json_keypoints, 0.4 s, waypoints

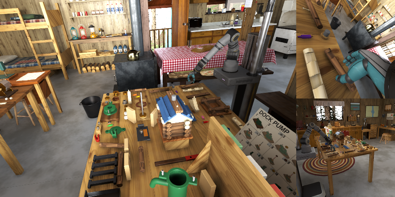R 454 24 880, -4 4 -100, 48 -88 -5, 42, tips 13 12 105, 18 67 105, 4 66 106. Base. Camera 1013 1437 1545, -8 -87 -49, -99 12 -6
{"arm": {"points": [458.6, 19.5, 999.6, 439.2, 51.2, 881.4, 468.9, -3.0, 878.2], "thumb": [12.7, 12.0, 104.6], "index": [18.1, 66.6, 105.3], "middle": [3.8, 66.4, 105.6]}, "base": [0.0, 0.0, 0.000]}

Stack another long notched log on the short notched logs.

{"arm": {"points": [450.6, -7.0, 996.8, 441.1, 23.1, 876.9, 458.1, -36.5, 876.6], "thumb": [12.9, 11.3, 104.6], "middle": [3.7, 66.3, 105.7]}, "base": [0.2, 0.1, 0.000]}
